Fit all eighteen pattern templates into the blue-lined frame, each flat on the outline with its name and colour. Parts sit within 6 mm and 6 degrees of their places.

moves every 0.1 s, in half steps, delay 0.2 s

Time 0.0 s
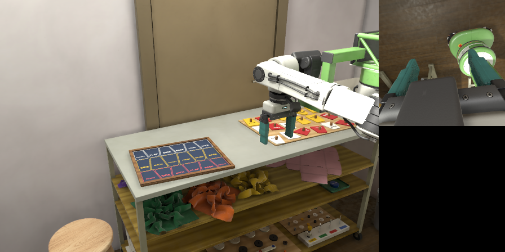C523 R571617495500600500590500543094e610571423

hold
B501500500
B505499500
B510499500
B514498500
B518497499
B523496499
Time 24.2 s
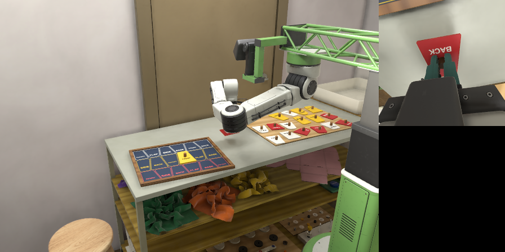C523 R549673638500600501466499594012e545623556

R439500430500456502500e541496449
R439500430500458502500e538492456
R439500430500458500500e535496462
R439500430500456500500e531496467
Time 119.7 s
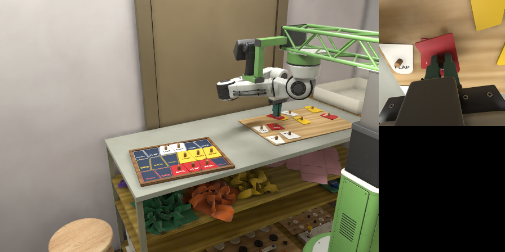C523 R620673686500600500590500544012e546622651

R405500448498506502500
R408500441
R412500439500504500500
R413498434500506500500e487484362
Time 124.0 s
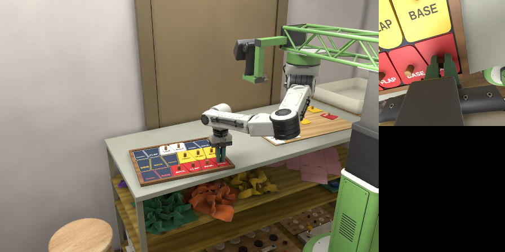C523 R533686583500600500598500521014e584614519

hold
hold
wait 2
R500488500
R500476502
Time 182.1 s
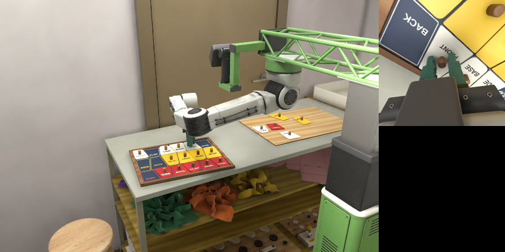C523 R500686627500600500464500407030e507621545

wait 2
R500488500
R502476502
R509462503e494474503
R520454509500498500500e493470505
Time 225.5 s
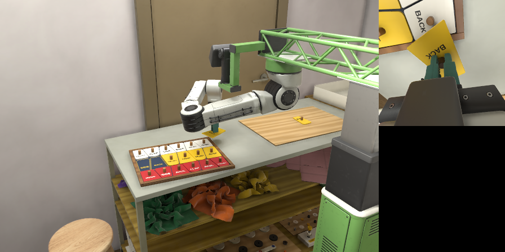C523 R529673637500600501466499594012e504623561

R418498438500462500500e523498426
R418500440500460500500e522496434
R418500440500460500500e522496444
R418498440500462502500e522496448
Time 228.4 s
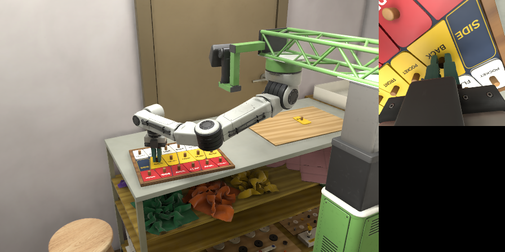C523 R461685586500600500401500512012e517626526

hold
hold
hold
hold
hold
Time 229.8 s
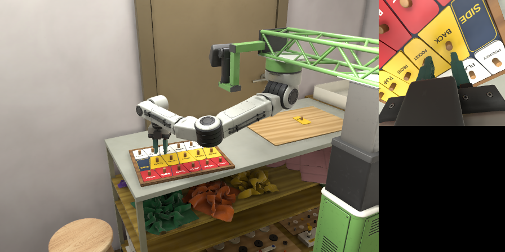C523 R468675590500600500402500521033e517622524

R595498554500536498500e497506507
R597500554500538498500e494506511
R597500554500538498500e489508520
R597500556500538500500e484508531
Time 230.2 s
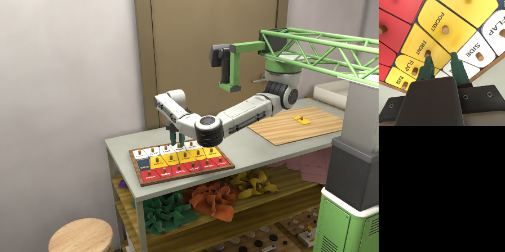C523 R487673601500600500411500546033e517621524

R595500554500536500500e483510533
R595500554500536498500e478506542
R595500554500538498500e475508550
R597500554500538498500e473506561
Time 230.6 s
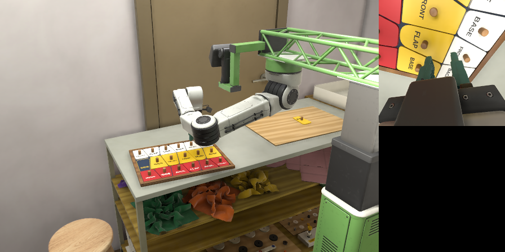C523 R508673613499600500427500569033e514623530

R597500554502538498500e474506571
R595500554500538500500e472504581
R595500554500536500500e476508595
R595500554500536500500e479506602
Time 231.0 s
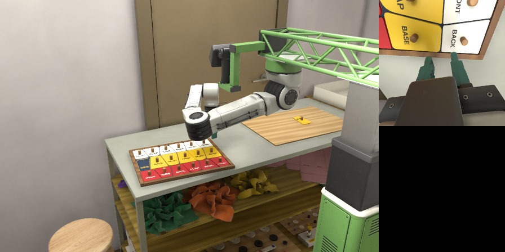C523 R529673624500600500450500586033e509624543

R595498554500538498500e484504610
R597498554500538498500e492504621
R597500554502538500500e500506623
R595500554502538500500e509504624
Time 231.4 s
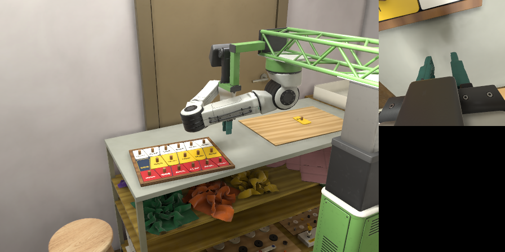C523 R549673636500600499476501597033e504625565

R595498554500536500500e520502631
R597498554500536500500e530500631
R597500554500538498500e539500626
R595500554500538498500e549496620
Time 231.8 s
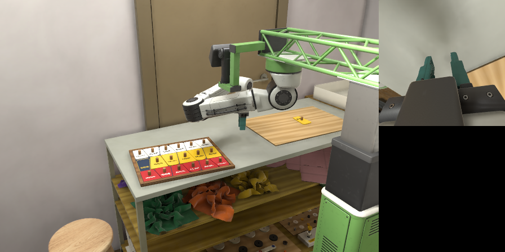C523 R570673648499600500503500600033e506625593

R595500554502538500500
R595500554502538500500
R595500554500536500500
R595498554500536500500e573488594
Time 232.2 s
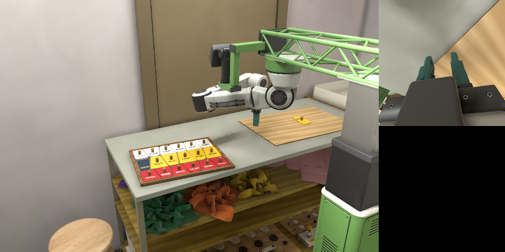C523 R591673659500600500531500595033e516625619

R595498554502538500500e580486587
R595500552502538500500e580490577
R597500552500538498500e585490570
R597500554500536498500e588490563
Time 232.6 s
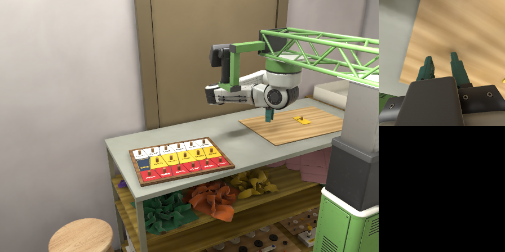C523 R612673671499600500556501583033e533623640

R595500554502536500500e590486557
R595500554502538500500e593486551
R595498554502538500500e596486544
R595502554500538500500e599488538
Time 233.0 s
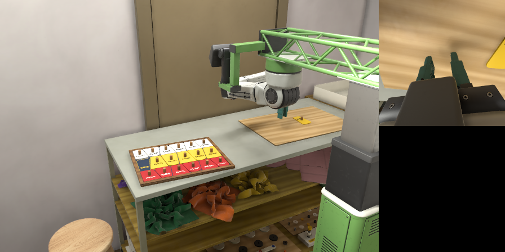C523 R632673682500600500577501564033e552621654

R595506554500536500500e602490531
R591512553502536498500e599494524
R578516545502532498500
R562518535502524500500
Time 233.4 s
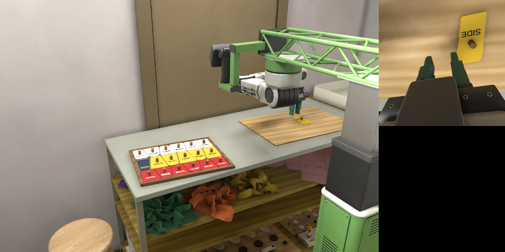C523 R653674694499600499591501541033e574618663

R540514524502514500500
R518510513502508500500
R505506505
hold
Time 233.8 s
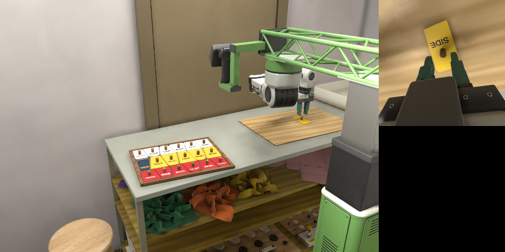C523 R665678701500600500597500526033e590618665

hold
hold
R498508500
R498518500
R500526500
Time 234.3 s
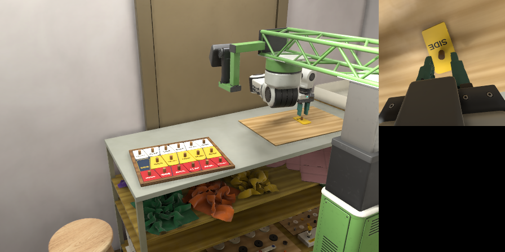C523 R665678701500600500597500525033e591619665

R500530500
R500524500
R500514500
R500506500
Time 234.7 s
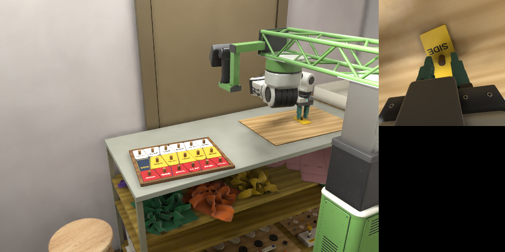C523 R665684701500600500597500525033e591622665

hold
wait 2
R502500498500500500467
hold
hold
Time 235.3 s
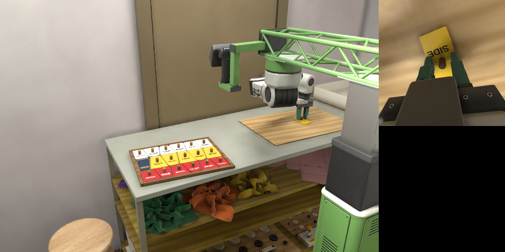C523 R665686701500600500597500525033e591623664

R500498500
hold
hold
hold
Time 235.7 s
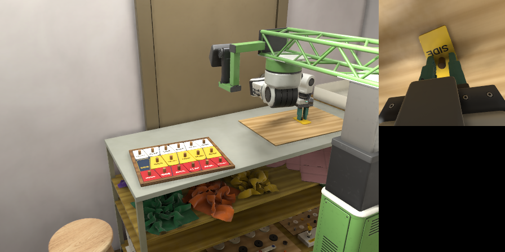C523 R665686701500600500597500525022e591623664

hold
hold
hold
R500488500
R498476498e494484503
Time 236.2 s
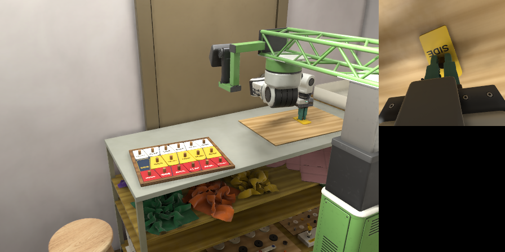C523 R665686701500600500597500525012e591623664

R491462495500498500500e486476504
R480454489500492500500e472476502
R456454474498482500500e445480498
R430460462498472500500
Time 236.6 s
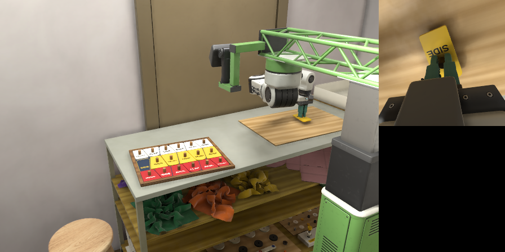C523 R664680700500600501597500526012e590620665

R412476453500466500500
R405490448500464500500
R401500446498462500500e396512465
R401500446498460500500e401510460
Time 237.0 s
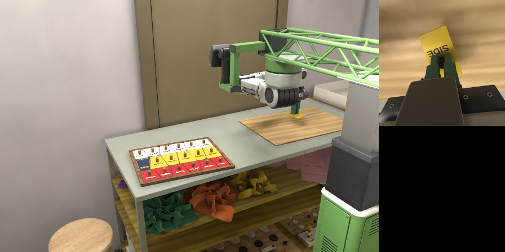C523 R648673692500600501589499546012e574618663

R401502444498460500500e402514452
R401502444498460500500e405514446
R401500444498462500500e408512439
R401500444498462500500e411510433
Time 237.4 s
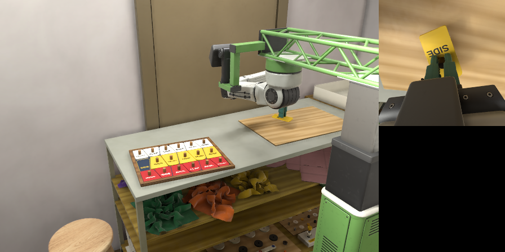C523 R627673681500600500572499569012e552621654

R401500446500460500500
R401500446500460502500
R403500446498462502500
R403500446498462500500e425506402
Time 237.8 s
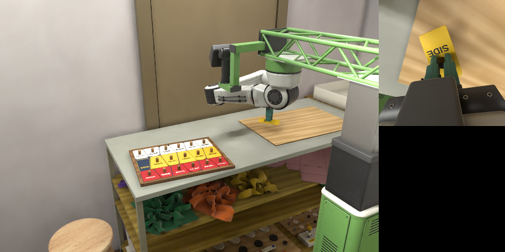C523 R606673669501600501549499587012e532623640

R401500446500462500500e429502393
R401500446500462500500e436504384
R403500446498462500500e448502384
R403498446498460500500
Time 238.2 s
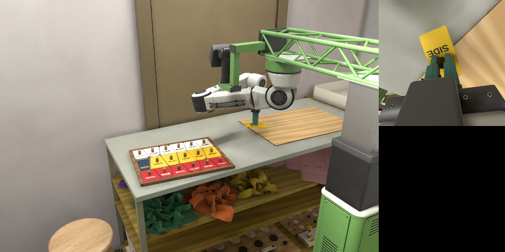C523 R585673657500600501523499597012e516625619

R403498446500460500500
R403500446500462500500
R403500446498462502500e483494377
R403500446498462502500e492490378
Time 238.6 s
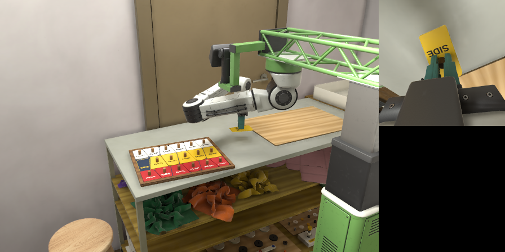C523 R564673646501600501493499600012e506626592

R403498446500462500500e502492380
R403498446500462500500e511496385
R403500446500462500500e516492392
R403500448500462500500e522496406
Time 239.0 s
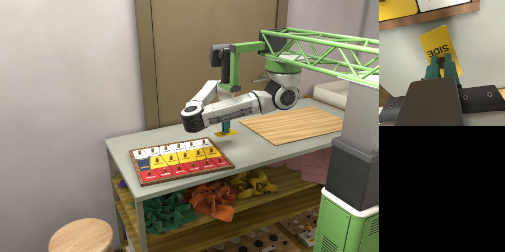C523 R543673634500600500466500594012e504625565

R401500446498462500500e524496416
R403498446498462502500e525496423
R403498446500462502500e524492434
R403500448500462502500e522492446
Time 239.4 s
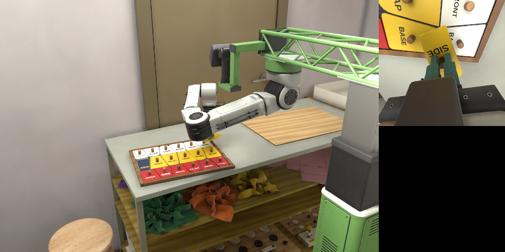C523 R522673623501600500440501580012e508624544

R401500448500460500500e521494452
R403498448500460500500e519496463
R403498446500462500500e516496469
R403500446498462502500e511490476
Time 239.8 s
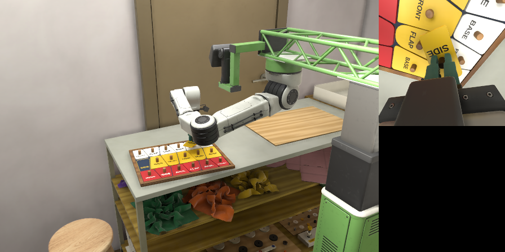C523 R500673611501600500420500560012e513623531

R403500446498462502500e506490485
R403500448500462502500e503490491
R403500446500462500500
R403502446500462500500
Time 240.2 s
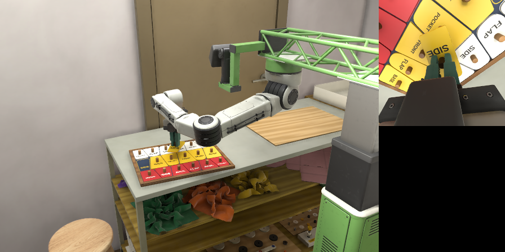C523 R480673600500600500406500535012e516622526

R403510448500462502500
R405516450498464502500e489492518
R419520458498468502500
R434522465500474502500
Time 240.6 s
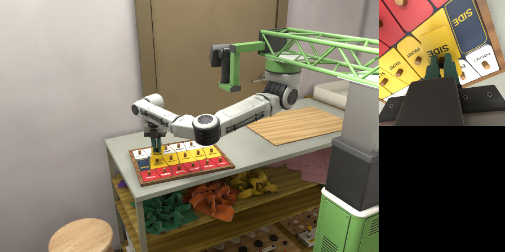C523 R459675588501600500400501507012e515621527

R459520480500484502500
R480514491500492502500
R494506499
hold
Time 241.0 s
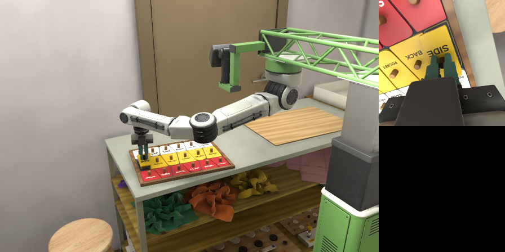C523 R446679582500600500400500490012e513621532

hold
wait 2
R498512500
R498522500
R500524500
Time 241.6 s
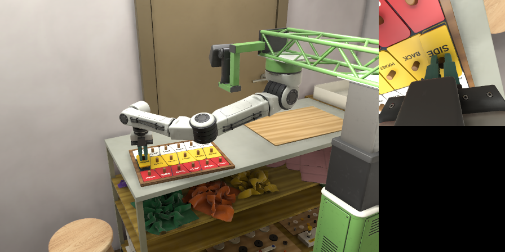C523 R446680582500600500401500490012e513622532

R500518500
R500514500
R500508500
hold
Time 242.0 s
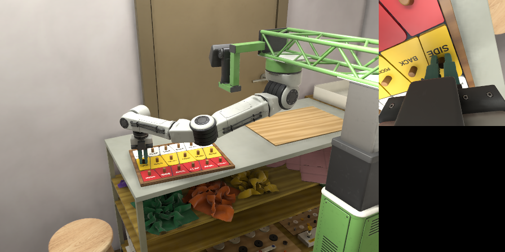C523 R446685582500600500401500490012e513624533

R500502500500500500500
hold
hold
R500502498500500500521
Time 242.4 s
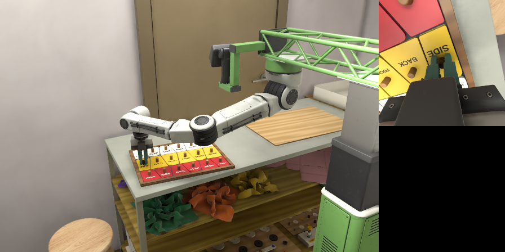C523 R446685582500600500401500490012e513624533

hold
hold
hold
hold
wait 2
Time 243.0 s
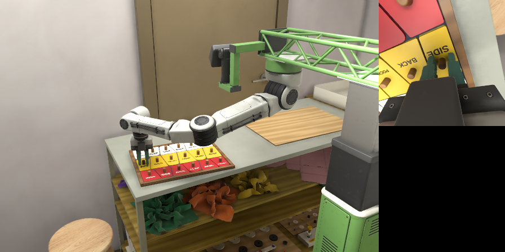C523 R446686581500600500401500490028e513625533

hold
R500486502
R500470502
R502448502e497468492
R509430503e498460488
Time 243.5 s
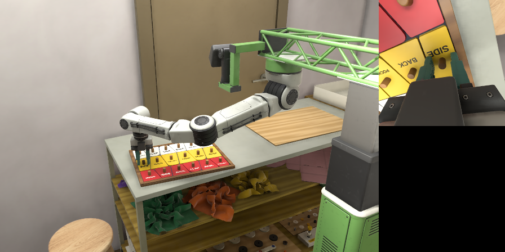C523 R446685582500600500401500490033e513624533

R526420510e502462484
R546420523e503464481
R561430531
R568444534
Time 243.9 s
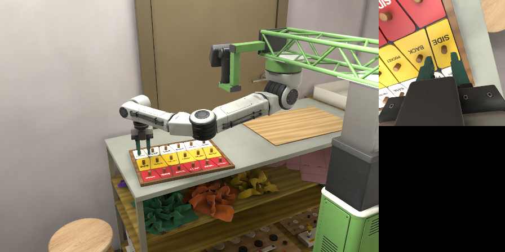C523 R448671583500600500401500490033e512617531

R557462530
R539480520
R520492509
R509498503
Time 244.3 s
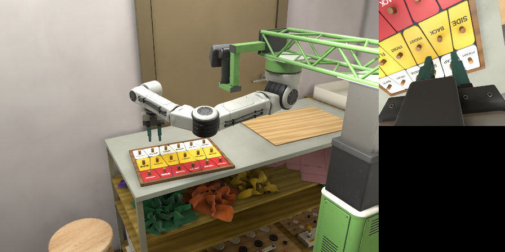C523 R461659589500600500401500490033e514613527

hold
hold
hold
hold
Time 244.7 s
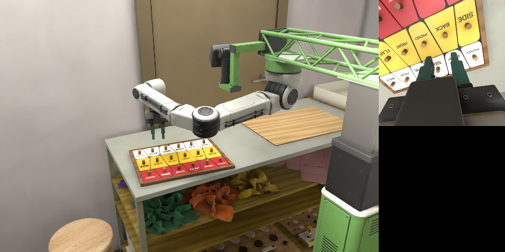C523 R464658590500600500401500490033e514613527

hold
hold
hold
hold
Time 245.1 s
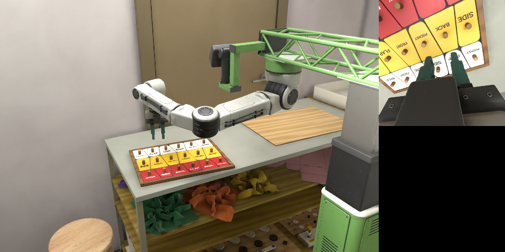C523 R463658590500600500401500490033e514613527

hold
hold
hold
hold
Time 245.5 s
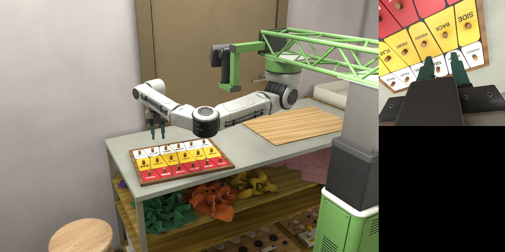C523 R463658590500600500401500490033e514613527

done
